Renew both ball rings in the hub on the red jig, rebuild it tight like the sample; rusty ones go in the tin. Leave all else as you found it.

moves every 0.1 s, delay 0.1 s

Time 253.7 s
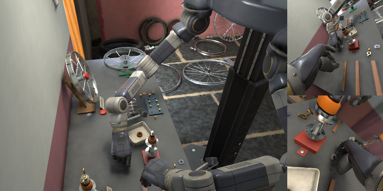C540 R480698377500600500518500402011t518527607i518563608m506544564r490542558l478541552e502648473 L508668337489598514564518425020t515461624i521401626m504449625r488449622l472447610e602629325

R501492501 Lt500497500
Lt500500499i500501500r499490501l500492500
Lt501496498i500504500m500502499r500483500l500482500
Lt500498500i500505500m500501500r500502500l501502500
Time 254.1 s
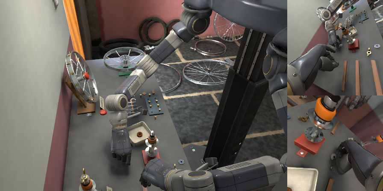C540 R480697377500600500518500402011t518527607i518563608m506544564r490542558l478541552e501648473 L508668337489598513564517425015t515458623i521404626m504450625r487437622l472436610e602629325

Lt500499501i500504500r500506499l501507499
Li500504500r500507499l501508499
Lt500499500i500504500r500505499l500504499
Li500504500l500502500
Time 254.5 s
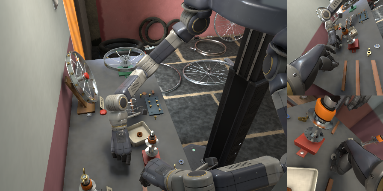C540 R480697377500600500518500402011t518527607i518563608m506544564r490542558l478541552e501648473 L508668337489598513564517425013t515458624i521410626m504449626r487447621l472446609e602629325

Li500504500
Li500504500
Li500504500
Li500504500
Lt500501500i500504500
Li500505500
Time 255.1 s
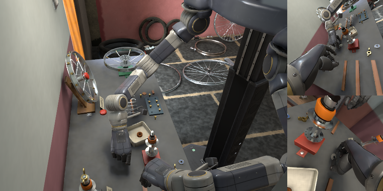C540 R480697377500600500518500402011t518527607i518563608m506544564r490542558l478541552e501648473 L508668337489598513564517425009t515458624i521417626m504449626r487449621l473447609e602629325

Li500505500
Li500505500
Li500505500
Li500505500
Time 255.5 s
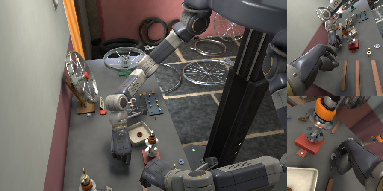C540 R480697377500600500518500402011t518527607i518563608m506544564r490542558l478541552e501648473 L508668337489598513564517425007t515459624i521424626m504450625r487449621l473447609e602629325

Li500505500
Rt498501499i501495498r500501500 Li500506500
Li500506500
R501496501 Li500506500
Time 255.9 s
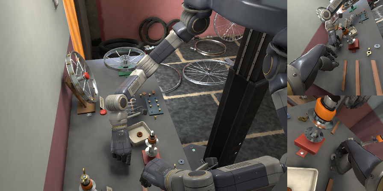C540 R480697377500600500518500402012t516527607i518563608m506544564r490542558l478541552e501648473 L508668337489598513564517425003t515459624i521431626m504450625r487449621l473447609e602629325

R501488501e494495501 Li500506500
R502477501500502500500t500501499i501497499m500500501e492493503 Li500506500
R506464502500505500500i500498499m500500502r500500501l501499501e493493504 Li500506500
R512453502500508500500m500500503r500499502e494493504 Li500506500
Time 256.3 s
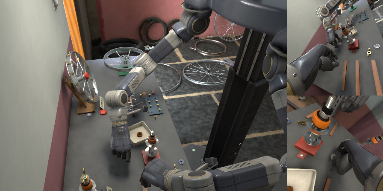C540 R482685377500600500513500401012t516527607i518563608m506544565r490542558l479541553e499646475 L508668337489598513564517425000t515459624i521438626m504450625r487449621l473447609e602629325

R518446503500514500500l500499502e494494503 Li500506500
R526445503500520500500t500500499e495495500 Li500506500
R531447503500526500500t500501499i501497499e496494493 Li500506500
R535452503500529500500t500503499i501495499e496493485 Li500507500
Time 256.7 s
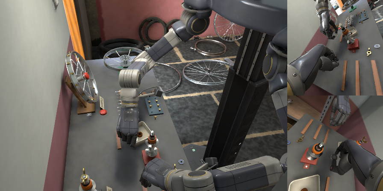C540 R491664378499600500486500401012t516527606i518563608m506544567r490541560l478540554e497643475 L508668337489598513564517425000t515459624i521445626m504450625r487449621l473447609e602629325

R537462504500530499500i501495498l501500499 Lt500496499i500502499
R533477504500526499500m500500499r500501499l501501499 Lt500491498i500504498m500502499
R520498502500516500500m500500498r500501498l501501498 Lt500493498i500502498m500501499
R508510501501506500500 Lt500496499i500502499
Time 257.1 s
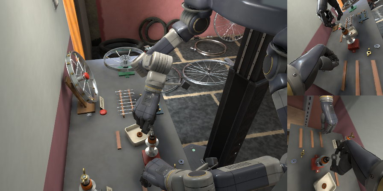C540 R504655379499600500451500413011t517528607i518563608m506544566r490542558l479541553e498643467 L508668337489598513564518425000t515456624i521446625m504450625r487449621l473447609e602629325

R502508501l500500499
R500503501500500499500
hold
hold
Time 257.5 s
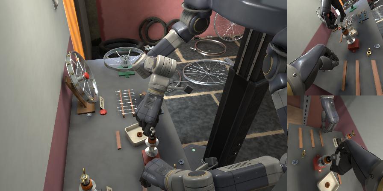C540 R504656379500600500451500413011t516528607i518563608m506544565r490542558l478541552e499644468 L508668337489598513564517425000t515456624i521446626m504449625r487449621l473447609e602629325

R501501502 L505503507499498500500t500498499i500502499m500501500r500499501l500499500
R501502502 L510508514499495499500t500504500i500497500m500495500r500494501l499494501
R501503501 L517514524498492497500t500513500i500490500m500491499r500488500l499489501
R501504501 L523520532496489496500t500516500i500488500m500486500r500484500l500487500
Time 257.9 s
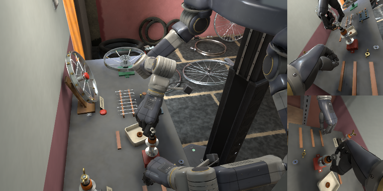C540 R504658379500600500451500413011t516528607i518563608m506544565r490542558l478541552e499644468 L513673344491599510571513431007t515464624i521440625m504443625r487441622l472439610e608633327

R501504502 L527525538496487496500t500513500m500487500l501492499e534517515
R501504502 L529527541496486496500i500495500m500492501l501493499e534516517
R501506501 L528527539497487496500e529516519
R500507501 L523525534498489496500
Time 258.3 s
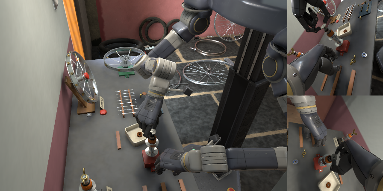C540 R504660379500600500451500413011t516528607i518563608m506544565r490542558l478541552e500646469 L524684359495600503583506444025t515473624i521433625m504433625r487432622l473431609e623640334

R500506501 L515520523498492497500
R500506501i500496498m500500499 L509515513499496498500
Rt500501499i500498499m500500499 L504508506
Rt500499500i500501500m500500501
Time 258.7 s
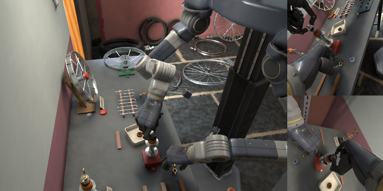C540 R504662379500600500451500413011t517528607i518563608m506544565r490542558l478541552e501647470 L529690365497600502587503450026t515474624i521433625m504433626r487432622l473430609e628644339

Rt500497500i500502500m500500501 L501500501
Rt500496501i500504500
Rt499494500i499508500m500499503r500500502l500500502
Rt500497499m500499505l500500503
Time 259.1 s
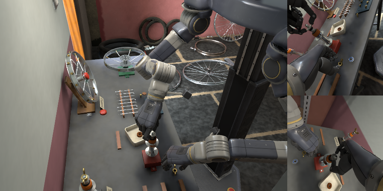C540 R504662379500600500451500413019t516522607i517570608m506544567r490542559l478541553e501647470 L529691365498600502587503450026t515474624i521433625m504433626r487432622l473430609e628644339

Rm500500506r500497504l500499503
Ri500501499m500500505r500498504l500500503
Rl500500502
Rm500500502r500500502
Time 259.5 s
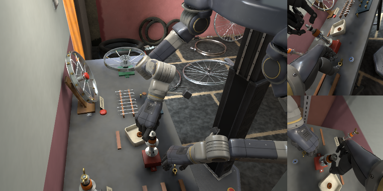C540 R504662379500600500451500413020t516522606i517572607m506544574r490540564l478541557e501647470 L529691365498600502587503450026t515474624i521433625m504433626r487432622l473430609e628644339

Rr500500502l500500501
Rr500500502
R501498501r500500502 L500500501
R501491501l501500501 L501507501500499500500
R499485505499500501500l501498502 L501514501500498501500
R494493524498498502500e501505524 L500517501500497501500
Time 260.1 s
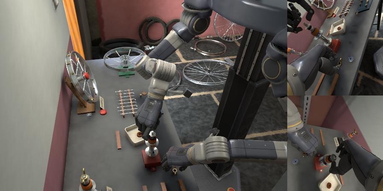C540 R504659380499600499451499413021t516522606i517572607m506544574r490540566l479539559e500646469 L529695365497600502588504452026t515474624i521433625m504433626r487432622l473430609e628645341

R489506543496495502500l500499501e515519551 L500516501t500496500i500504500m500505500r501505500l500504500
R487513553494493502500e540534559 L500509502t500495500i500505500r501506500l500505500
R486513555494493503500e569543548 L501503502i500505500m500506500r500506500
R486513554494494503500e590542526 L501500501t500496500i500505500m500506500r500506500l500505500
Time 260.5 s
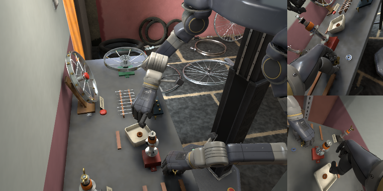C540 R498663400497600492459491409021t516522606i517572607m506544574r490540566l478539560e517659491 L529698365497600502588504453017t515470624i521437625m504438626r488437622l473434609e629646343

R486513552495494503500e597533500 Lt500497500i500505500m500506500r500506500l500504500
R489511541496495502500e576518484 Lt500496500i500505500m500506499r500506500l500504500
R493508529497496501500e545506483 Lt500501500i500506500m500500499r500506499l500504500
R496505517 Lt500496499i500502499m500502499l500507500
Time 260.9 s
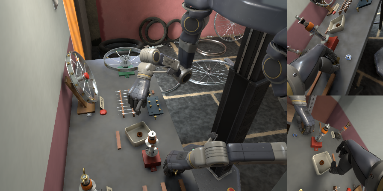C540 R494667417494598483466482408021t516522606i517572607m506544574r490540566l478539560e551668488 L529698365497600502588504453012t515469625i521442626m504442626r488445622l473439609e629646342

Lt501490497i499504498m500503499r500503500
R500501502 Lt501484495i499505497m500505498
Lt501488496m500504498
Lt500491497i500505498
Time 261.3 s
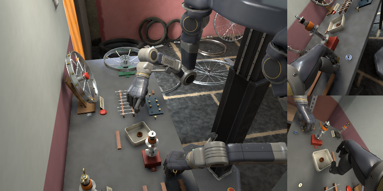C540 R493668419495599484467483407021t516522606i517572607m506544574r490540566l478539560e552668487 L529698365497600502588504453010t516467624i521441625m504442625r488447622l473445609e629646342

Lt500492498
hold
hold
hold
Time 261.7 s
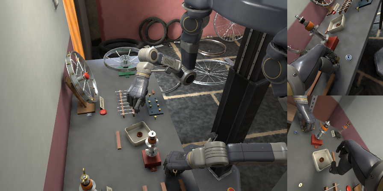C540 R493668419495599484467483407021t516522606i517572607m506544574r490540566l478539560e552668487 L529698365497600502588504453010t515467624i521441625m504442625r488447622l473445609e629646342

hold
L501497501
L501494501
L500491500
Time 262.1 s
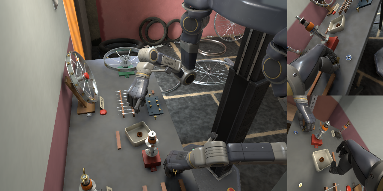C540 R493668419495599484467483407021t516522606i517572607m506544574r490540566l478539560e552668487 L529697365497600502588504453010t515467624i521441625m504442625r488447622l473445609e629646342

L500487501
L501485501
L501486501
L501491501
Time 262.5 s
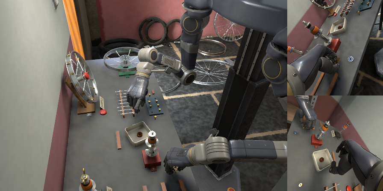C540 R493668419495599484466483407021t516522606i517572607m506544574r490540566l478539560e552668487 L529692365497600502588504453010t515467624i521441625m504442625r488447622l473445609e629645341

hold
hold
L500490501
L500478501
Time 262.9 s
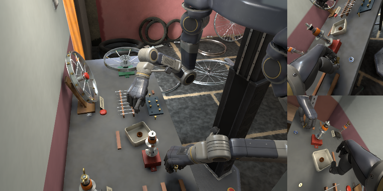C540 R493668419495599484466483407021t516522606i517572607m506544574r490540566l478539560e552668487 L529688365497600502588504453010t515467624i521441625m504442625r488447622l473445609e628644340

L500462501
L499450502
L497441504e482479476
L492437506t500489497e473473472
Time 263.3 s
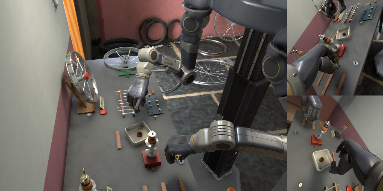C540 R493668419495599484466483407021t516522606i517572607m506544574r490540566l478539560e552669487 L528669366497600502588504453010t515467624i521441625m504442625r488448622l473445609e624638333

L481441513t501488496i500506498m501504498e458471472
L470450520500501500500t501487496i499507498m501505498e445472477
L461471525500502500500e441478487
L458491528e445486497
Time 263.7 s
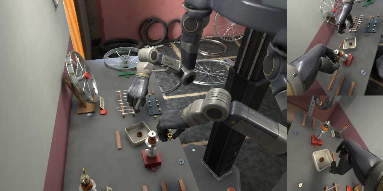C540 R493668418495599484467483407021t516522606i517572607m506544574r490540566l478539560e552668487 L513648375497600502587503451009t515466624i521441625m504442625r488448622l473445609e602626323

L467504522500501500500e461496503
L481509513e479502504
L493507505500500501500t501490497i500507498e493503503
L499502501t500491497i500506498m500505498
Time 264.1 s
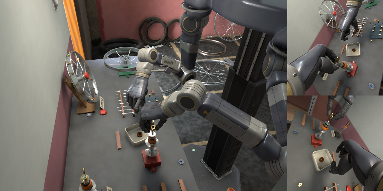C540 R493668419495599484466483407021t516522606i517572607m506544574r490540566l478539560e552669487 L506651380497600502587503451010t515466624i521441625m504442625r488448622l473445609e591625325

Lt500492498i500505498
hold
hold
L501502501
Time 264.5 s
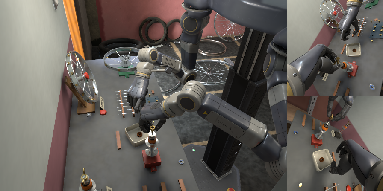C540 R493668419495599484466483407021t516522606i517572607m506544574r490540566l478539560e552668487 L506651379497600502587504451010t515467624i521441625m504443625r488448622l473445609e591626325

L501505500
L501505500
L501504500
L500504501
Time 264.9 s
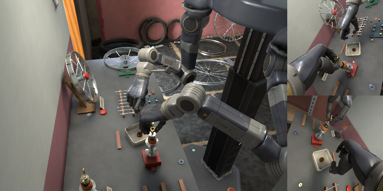C540 R493668419495599484466483407021t516522606i517572607m506544574r490540566l478539560e552668487 L506653379497600502587504451010t515467624i521441625m504443625r488448622l473445609e592627325

L500505501
L501506501
L501505501
L501503501
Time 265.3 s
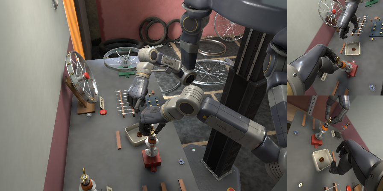C540 R493668419495599484466483407021t516522606i517572607m506544574r490540566l478539560e552668487 L506656379497600502587504451010t515467624i521441625m504443625r488448622l473445609e592628326

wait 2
Lt501490497
Lt501492498i500504499m500503499
Lt500497500i500501500m500501500
L500499501t500501500i500499500m500499500r500499500l500499500
L499499501t500502500i500498500m500498500r500497500l500497500
L499499501500500499500t500503500i500497500m500497500r500496500l500496500
